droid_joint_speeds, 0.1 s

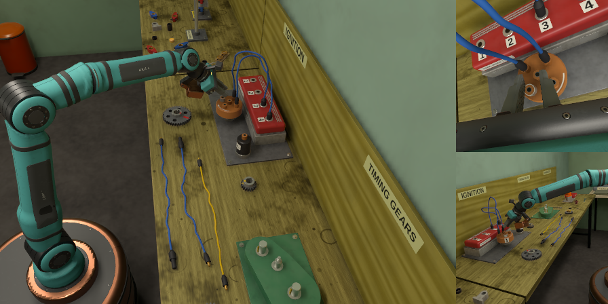R joints -33 6 96 -27 40 -123, 763 380 984, 68 9 -73, -7 -98 -19, 24. Camera 513 -836 1884, 16 69 -71, 98 -19 3

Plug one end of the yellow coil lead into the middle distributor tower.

[0.21, -0.23, 0.25, 0.69, -0.29, -0.07, 0.79]
